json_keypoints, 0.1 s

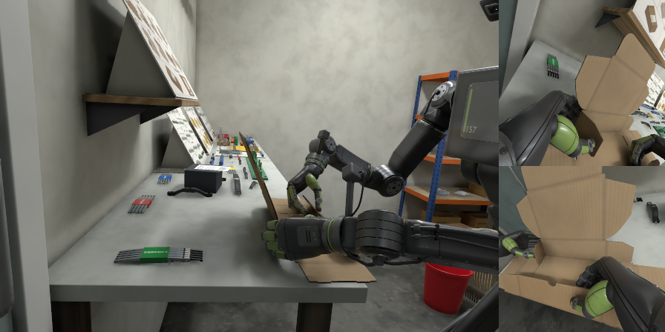R 504 -54 881, -20 70 -69, 97 3 -24, 21, tips 17 24 125, 21 60 125, 4 60 126, -12 52 121, -24 54 108. L 592 111 895, -1 -94 -34, -99 -3 12, 51, tips 15 -13 124, 21 -79 125, 4 -79 125, -12 -79 122, -27 -80 109. Base. Camera 722 729 1144, -7 -98 -19, -100 6 5
{"right": {"points": [527.0, -137.0, 963.8, 483.8, -54.3, 885.7, 523.4, -53.0, 875.8], "thumb": [17.4, 24.2, 124.7], "index": [20.8, 59.8, 125.0], "middle": [4.0, 60.1, 125.6], "ring": [-11.7, 51.9, 120.5], "little": [-24.3, 54.2, 108.1]}, "left": {"points": [593.4, 223.5, 936.6, 556.8, 109.6, 899.8, 627.2, 111.9, 891.2], "thumb": [14.9, -12.8, 124.3], "index": [20.6, -78.6, 125.4], "middle": [3.8, -78.9, 125.4], "ring": [-12.1, -79.0, 121.5], "little": [-26.7, -80.2, 109.0]}, "base": [0.0, 0.0, 0.000]}

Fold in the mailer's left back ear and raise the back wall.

{"right": {"points": [525.7, -135.9, 955.0, 482.7, -53.1, 877.2, 519.1, -51.7, 867.7], "thumb": [15.2, 27.6, 123.8], "index": [20.8, 59.4, 125.0], "middle": [4.1, 59.7, 125.2], "ring": [-12.4, 54.4, 121.1], "little": [-27.5, 57.2, 109.2]}, "left": {"points": [590.6, 222.3, 935.9, 557.6, 108.2, 900.0, 620.0, 110.2, 891.6], "thumb": [14.9, -16.8, 124.3], "index": [20.6, -73.6, 125.4], "middle": [3.8, -73.9, 125.3], "ring": [-12.1, -74.0, 121.5], "little": [-27.7, -74.9, 109.0]}, "base": [0.1, 0.0, 0.000]}
